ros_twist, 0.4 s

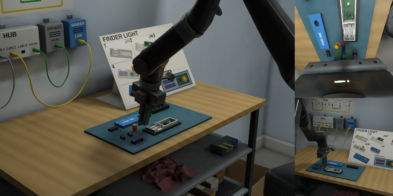R 598 245 55, 19 6 -98, -94 -28 -20, 9. Camera -533 878 602, 82 -47 -34, -50 -87 0

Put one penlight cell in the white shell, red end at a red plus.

twist: {linear: {x: 0.009, y: -0.099, z: -0.031}, angular: {x: -0.07, y: 0.24, z: 0.00}}
gripper: {position: 0.006}
